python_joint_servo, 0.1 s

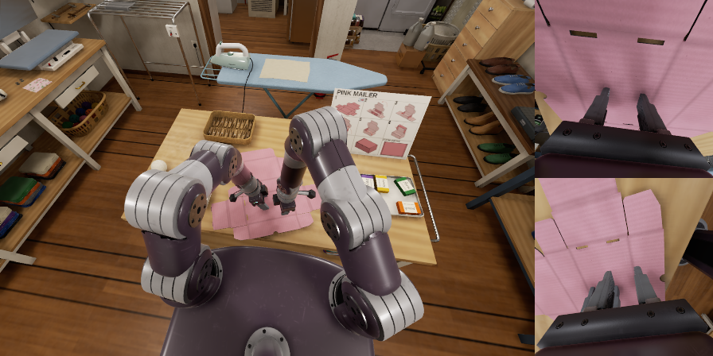R joints -30 56 1 118 -21 2 -57, 374 -7 70, 7 3 -100, -94 -32 -7, 36. L joints -7 27 79 54 60 22 -126, 415 77 19, 9 -33 -94, 97 25 0, 50. Torso joints 827. Base. Camera 9 10 849, 54 7 -84, 13 -99 0
right.servo_j([-0.531, 0.973, 0.010, 2.054, -0.374, 0.034, -0.992])
right.gripper.move(0.036)
left.servo_j([-0.114, 0.477, 1.381, 0.950, 1.045, 0.381, -2.192])
left.gripper.move(0.050)
torso.move(0.827)
base.move(0.000, 0.000, 0.000)

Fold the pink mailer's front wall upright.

right.servo_j([-0.528, 1.032, -0.067, 2.072, -0.005, 0.084, -1.364])
right.gripper.move(0.016)
left.servo_j([-0.118, 0.500, 1.397, 0.919, 1.066, 0.380, -2.209])
torso.move(0.826)
